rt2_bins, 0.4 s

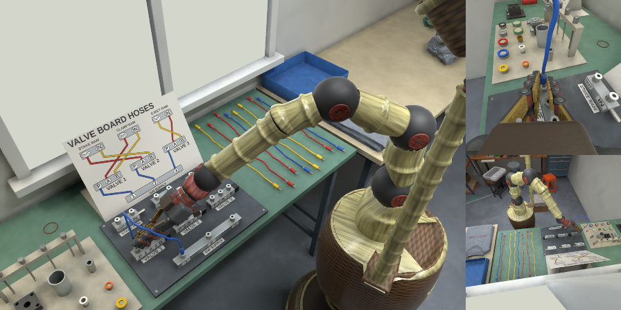R 607 500 91, 41 72 -56, 87 -49 1, 12. Base. Camera 23 892 1049, 39 -61 -69, -84 -54 -1

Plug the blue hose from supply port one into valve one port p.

0 128 128 123 128 128 128 255 128 128 128
